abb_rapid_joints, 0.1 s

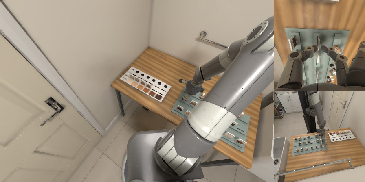R joints 51 37 19 121 -42 24 30, 455 -272 100, 9 -7 -99, 77 -63 11, 10, tips 0 -18 176, 30 124 157, 0 16 178, -30 125 157. Torso joints 798. Base. Camera 10 150 894, 55 -5 -84, -9 -100 0
MoveAbsJ [51.2,36.5,19.4,121.4,-41.6,23.9,30.2], vmax, fine, tool0;
g_MoveTo 10.5;
Set_thumb [0.0,-18.0,175.8];
Set_index [30.3,124.4,157.2];
Set_middle [0.0,15.8,178.3];
Set_ring [-30.3,124.7,156.9];
Set_torso [797.5];
Set_base [0.0,0.0,0.0];

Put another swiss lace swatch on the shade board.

MoveAbsJ [50.7,36.9,18.9,121.2,-41.8,23.5,30.8], vmax, fine, tool0;
Set_thumb [0.0,-18.1,175.8];
Set_index [30.3,124.3,157.3];
Set_middle [0.0,15.7,178.3];
Set_ring [-30.3,124.9,157.3];
